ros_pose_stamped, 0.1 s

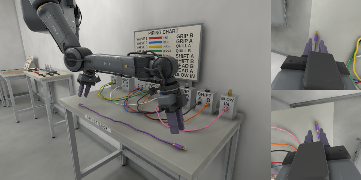R 539 -557 74, 16 -18 -97, -74 -67 0, 26. L 128 -76 71, -36 3 -93, 77 57 -28, 27. Base. Camera 355 -1030 344, 9 96 -26, 99 -10 -3
right_pose: {position: {x: 0.5389, y: -0.5569, z: 0.0738}, orientation: {x: 0.906, y: -0.405, z: 0.112, w: 0.048}}
right_gripper: {position: 0.0265}
left_pose: {position: {x: 0.1282, y: -0.0761, z: 0.0713}, orientation: {x: -0.456, y: -0.871, z: 0.072, w: 0.168}}
left_gripper: {position: 0.0265}
base: {forward: 0.0000, left: 0.0000, turn_left: 0.000}

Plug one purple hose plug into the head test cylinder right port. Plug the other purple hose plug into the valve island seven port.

right_pose: {position: {x: 0.5390, y: -0.5574, z: 0.0713}, orientation: {x: 0.906, y: -0.405, z: 0.112, w: 0.048}}
left_pose: {position: {x: 0.1276, y: -0.0767, z: 0.0689}, orientation: {x: -0.452, y: -0.875, z: 0.062, w: 0.164}}
base: {forward: 0.0001, left: 0.0001, turn_left: 0.000}
